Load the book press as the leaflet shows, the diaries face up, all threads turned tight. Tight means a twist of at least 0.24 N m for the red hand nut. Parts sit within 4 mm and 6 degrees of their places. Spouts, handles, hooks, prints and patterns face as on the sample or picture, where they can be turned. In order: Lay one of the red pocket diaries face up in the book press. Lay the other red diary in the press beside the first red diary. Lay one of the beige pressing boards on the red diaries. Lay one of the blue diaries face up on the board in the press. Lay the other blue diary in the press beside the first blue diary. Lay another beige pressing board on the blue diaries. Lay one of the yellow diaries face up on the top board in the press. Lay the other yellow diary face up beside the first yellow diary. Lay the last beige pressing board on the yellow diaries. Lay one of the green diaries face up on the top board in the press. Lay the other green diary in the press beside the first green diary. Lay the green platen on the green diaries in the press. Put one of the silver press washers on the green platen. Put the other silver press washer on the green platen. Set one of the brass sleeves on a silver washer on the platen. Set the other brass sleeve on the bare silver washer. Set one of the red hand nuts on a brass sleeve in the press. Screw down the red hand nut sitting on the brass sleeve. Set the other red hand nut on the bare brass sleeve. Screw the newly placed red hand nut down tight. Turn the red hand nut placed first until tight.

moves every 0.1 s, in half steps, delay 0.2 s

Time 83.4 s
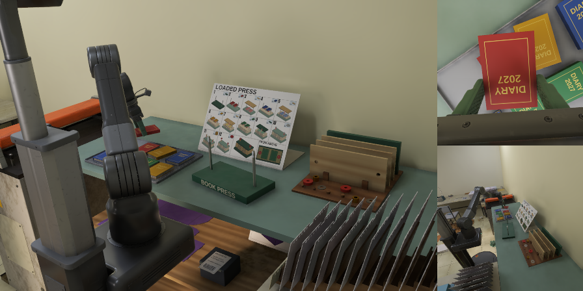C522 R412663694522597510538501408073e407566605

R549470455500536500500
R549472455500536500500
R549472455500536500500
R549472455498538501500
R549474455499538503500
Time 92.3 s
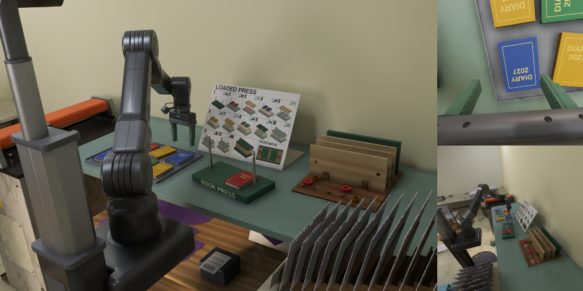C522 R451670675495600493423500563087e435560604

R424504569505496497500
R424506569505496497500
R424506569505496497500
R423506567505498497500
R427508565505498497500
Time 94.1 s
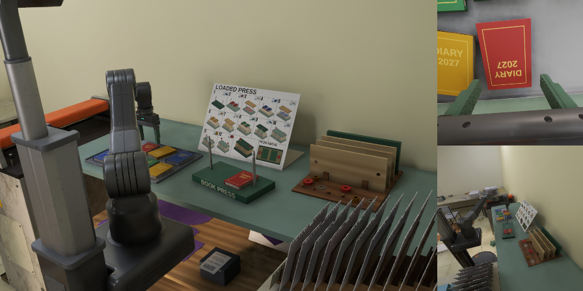C522 R414681709500600500419500559087e414591621

hold
hold
hold
R499512498
R500526500
R501532497
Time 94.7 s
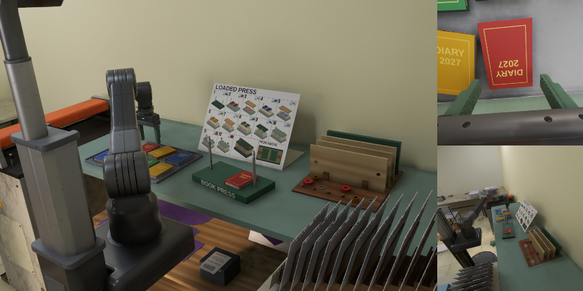C522 R414681709500600500419500559087e414591621

R501530497
R501516497
hold
hold
R501498497500500500460
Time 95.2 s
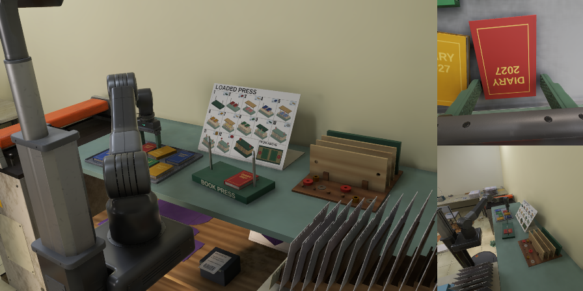C522 R414688709500600500419500559087e414595622

R501498497500500500460
R501498497500500500460
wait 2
R498498496500500500460
R498498496500500500490
R501498497500500500490
R501498497500500500490
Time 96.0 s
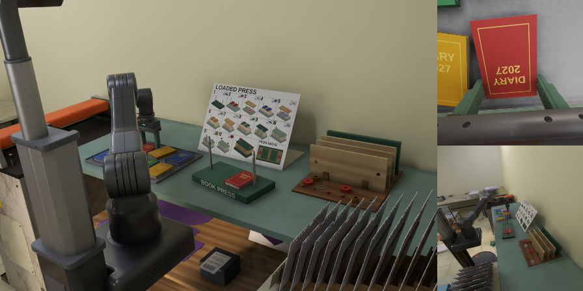C522 R414688709500600500419500559073e413595622

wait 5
R501486497
R501470497
R506448493
R516432486
R539428471500502500500
R558432455500504500500
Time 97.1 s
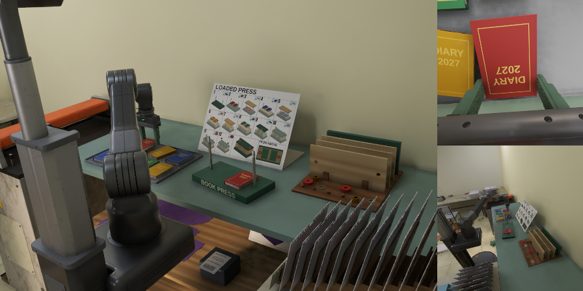C522 R415681708500600500419500559073e414592621

R570438447500504500500
R571442444500504500500
R573446444
R572446442498504501500
R572448442
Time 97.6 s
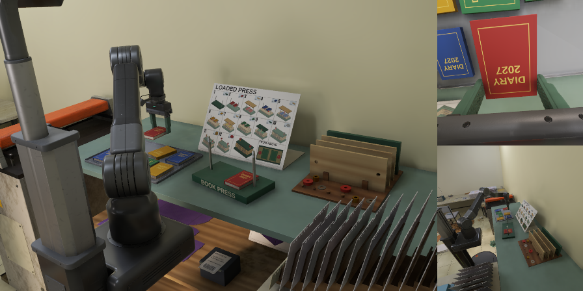C522 R434663694500600500421500561073e425567609

R573450439499504498500
R572454437499504498500
R572454437500504500500
R574458437500504500500
R573460435500504500500
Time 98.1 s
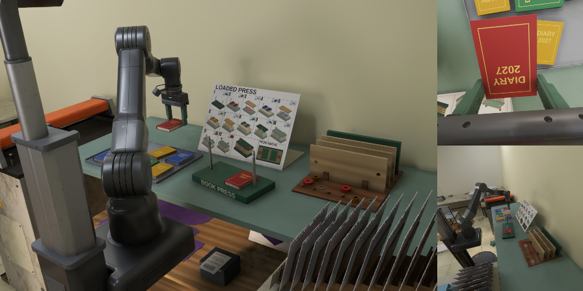C522 R454650678500600500423500564073e435552596

R571464431497504499500
R572466428497504499500
R572472427500504500500
R573476424500504500500
R572484422500504500500
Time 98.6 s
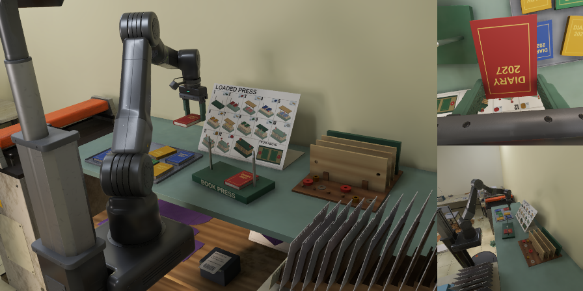C522 R472641662500600500426500567073e442543585

R568492419499504498500
R563500417499506498500
R558506417
R552516423498504501500
R542520434
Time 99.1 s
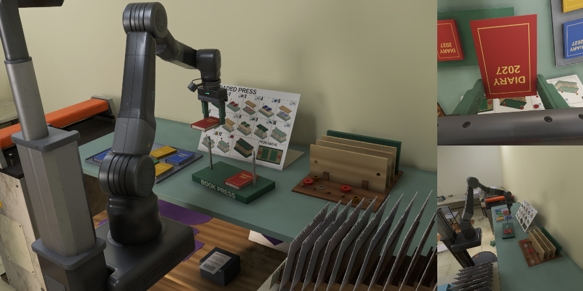C522 R493640638501600500429500570073e450535569

R528518451500502500500
R516512468
R506506484
hold
hold
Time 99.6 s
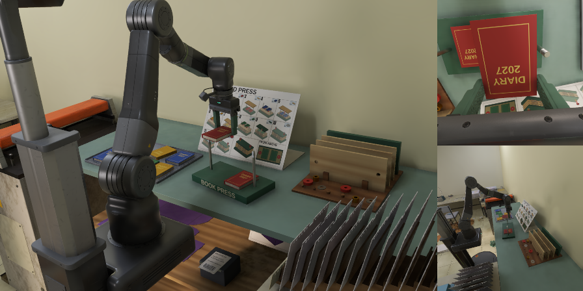C522 R500644626500600500430500571073e453533566

hold
R498498496
hold
R499504498
R499518498
R499538498
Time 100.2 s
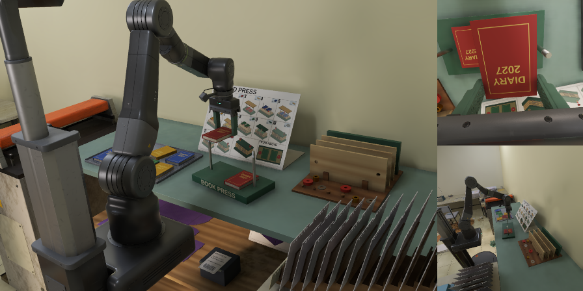C522 R500644626500600500430500571073e453533566

R500558500
R500578500500502500500
R499592498
R499590498
R501578497
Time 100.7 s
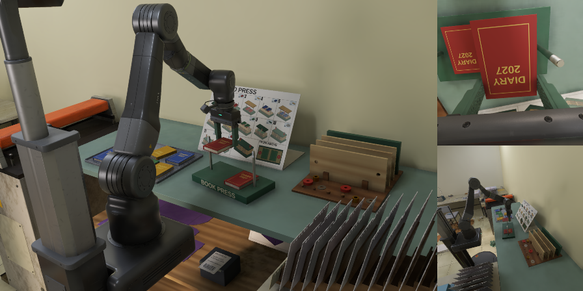C522 R500660627500600499431500572073e458540576

R501560497
R499542498
R499530498
R499526498
R499518498500500500510
